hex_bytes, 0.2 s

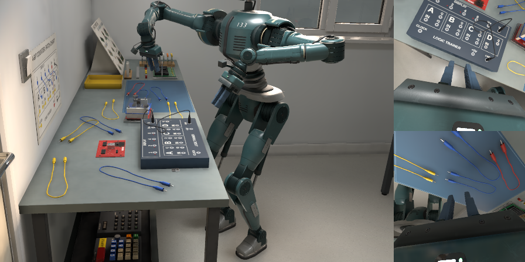R -191 464 2029, 19 95 25, -79 0 61, 26. L 92 468 1503, -53 83 -17, -31 0 95, 26. Base. Camera 628, 1 36 93, 100 -4 0

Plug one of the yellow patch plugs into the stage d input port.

80D6278356CA652548C447CA6D67969956A355CC44800800800
